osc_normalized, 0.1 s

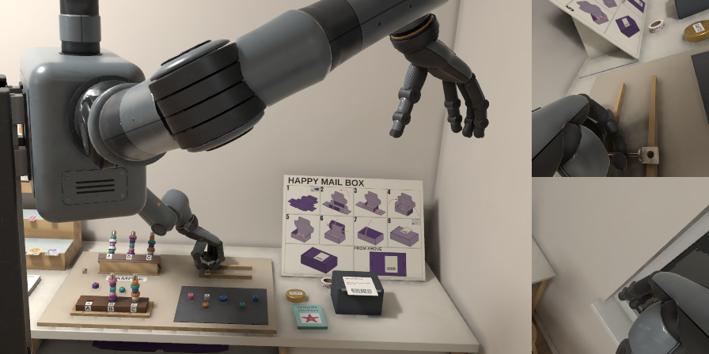R 498 -346 607, 0 0 -100, 100 0 0, 96, tips 17 -13 122, 29 106 123, 6 107 125, -18 107 121. L 445 475 20, -4 -11 -99, -98 -19 6, 0, tips 17 -37 108, 24 -51 109, 6 -44 75, -13 -40 66. Base. Camera -92 -1062 782, 40 87 -28, 91 -40 5

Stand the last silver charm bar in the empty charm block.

[0.000, 0.000, 0.000, 0.000, 0.000, 0.000, -1.00, 0.000, 0.000, 0.000, 0.000, 0.000, 0.000, 0.000, 0.000, 0.000, 0.000, 0.000, 0.000, 0.000, 0.000, 0.000, 0.000, 0.000, 0.000, 0.99, -0.001, -0.010, -0.005, 0.000, 0.012, -0.006, 0.000, 0.000, -0.013, 0.001, -0.006, -0.013, 0.000, 0.000, 0.000]
